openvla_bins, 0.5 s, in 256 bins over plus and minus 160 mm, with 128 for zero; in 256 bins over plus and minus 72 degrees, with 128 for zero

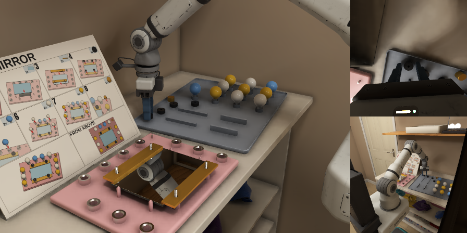R -80 -11 1114, 0 91 42, 11 -41 90, 38. Base. Camera 475, 0 -91 -41

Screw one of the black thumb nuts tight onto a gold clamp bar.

129 130 129 128 128 128 0 128 128 128
